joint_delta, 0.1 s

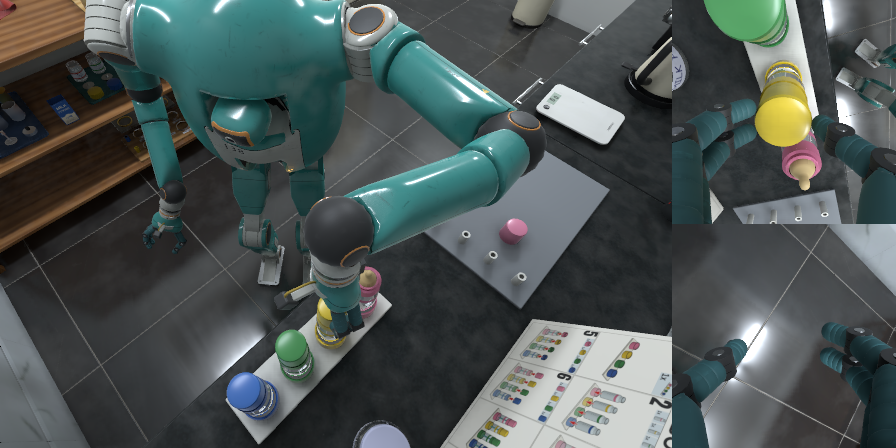R joints -19 23 -19 92 150 44 -40, 153 -387 468, 35 -37 -86, -14 -93 34, 61, tips 0 -40 146, 12 39 147, -12 38 147. L joints 98 61 -61 98 -85 98 -93, 505 177 987, 1 0 -100, -89 -45 0, 45, tips 0 32 145, 12 -31 147, -12 -31 147. Torso joints 441. Base. Camera 683 169 1536, -51 2 -86, -2 100 3

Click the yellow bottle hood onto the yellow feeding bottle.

R500500500500500500500501t500500500i500500500m500500500 L511526514511522519502507t500503500i500497500m500497500
